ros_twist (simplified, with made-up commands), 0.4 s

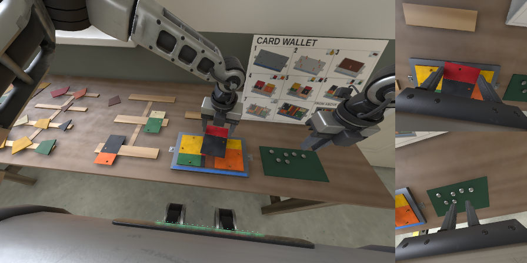R 338 -308 92, 0 0 -100, -2 -100 0, 21. L 393 -35 62, 0 1 -100, -15 -99 -1, 78. Base. Head 5 54. Camera 113 7 433, 58 6 -81, 10 -100 0

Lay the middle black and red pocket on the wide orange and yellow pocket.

right_twist: {linear: {x: 0.000, y: 0.000, z: 0.000}, angular: {x: 0.00, y: 0.00, z: 0.00}}
right_gripper: {position: 0.021}
left_twist: {linear: {x: -0.054, y: -0.117, z: -0.024}, angular: {x: -0.01, y: -0.01, z: 0.28}}
left_gripper: {position: 0.073}
cmd_vel: {linear: {x: 0.000, y: 0.000}, angular: {z: 0.000}}
head: {pan: 0.00, tilt: 0.00}
